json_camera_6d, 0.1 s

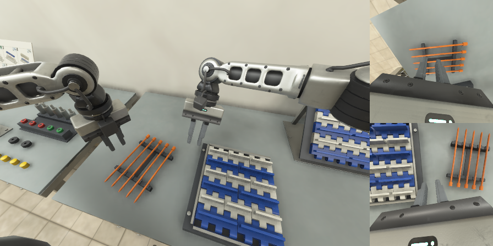R 31 54 445, -22 92 33, -97 -23 0, 21. L -198 59 408, 0 71 71, 74 -47 48, 21. Base. Head 10 45. Camera 452, 0 -71 -71
{"right": {"position": [0.031, 0.054, 0.445], "rotation": [-0.076, 0.324, -0.943, -0.973, -0.230, 0.000], "gripper": 0.021}, "left": {"position": [-0.198, 0.059, 0.408], "rotation": [-0.668, -0.527, 0.526, 0.744, -0.468, 0.476], "gripper": 0.021}, "base": [0.000, 0.000, 0.000], "head": [0.171, 0.784]}

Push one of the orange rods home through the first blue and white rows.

{"right": {"position": [0.003, 0.054, 0.464], "rotation": [-0.207, 0.282, -0.937, -0.933, -0.346, 0.102], "gripper": 0.021}, "left": {"position": [-0.198, 0.059, 0.408], "rotation": [-0.668, -0.526, 0.526, 0.744, -0.469, 0.476], "gripper": 0.021}, "base": [0.000, 0.000, 0.000], "head": [0.171, 0.784]}
